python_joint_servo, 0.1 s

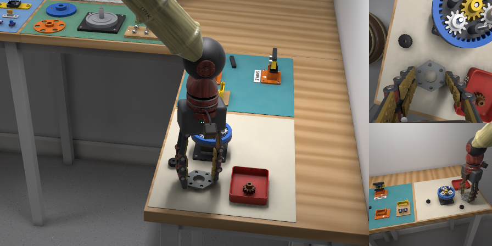R joints -10 38 38 62 0 41 -99, 698 116 25, 0 0 -100, 95 31 0, 57. Torso joints 325. Camera 754 -922 849, -7 83 -56, 99 10 2
arm.servo_j([-0.169, 0.670, 0.668, 1.081, 0.008, 0.717, -1.723])
arm.gripper.move(0.057)
torso.move(0.325)

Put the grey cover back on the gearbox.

arm.servo_j([-0.169, 0.616, 0.659, 1.110, 0.007, 0.749, -1.735])
arm.gripper.move(0.050)
